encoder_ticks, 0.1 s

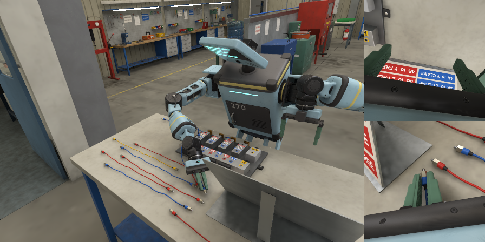R joints 110 15 -107 77 -132 15 46, 658 73 28, 54 68 -50, 78 -62 1, 11. L joints 134 77 -81 132 -78 101 -124, 372 336 207, 19 0 -98, 0 100 0, 110. Torso joints 419. Base. Camera 1187 481 686, -65 -61 -45, -64 76 -10
3305,2222,826,2929,542,2220,2572,11,3578,2921,1126,3550,1166,3200,643,110,419,0,0,2048

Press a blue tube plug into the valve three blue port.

3371,2228,808,2977,630,2283,2618,0,3580,2922,1128,3549,1168,3202,642,110,418,0,0,2048
